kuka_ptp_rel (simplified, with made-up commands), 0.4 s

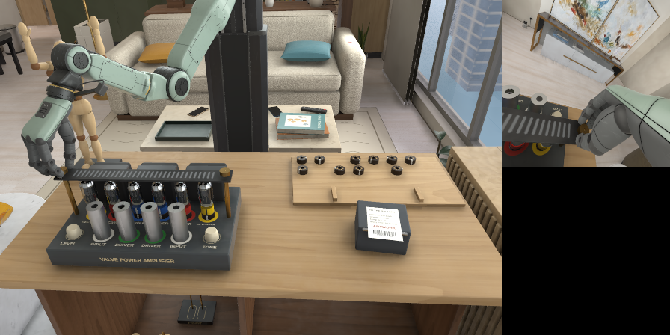R joints 31 45 80 3 -87 -4, 731 -351 210, 1 0 -100, 90 -43 1, 19, tips 19 36 149, 32 73 151, 8 75 151, -13 48 80. Torso joints 622. Base. Camera 1511 185 703, -84 -7 -53, -6 100 -4

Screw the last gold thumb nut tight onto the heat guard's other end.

GRIP(0.0)
SET_thumb({thumb_x 5.2, thumb_y 42.7, thumb_z -18.3})
SET_index({index_x -3.0, index_y -15.4, index_z -7.9})
SET_middle({middle_x -0.9, middle_y -17.1, middle_z -8.9})
SET_ring({ring_x 0.0, ring_y 0.1, ring_z -6.2})
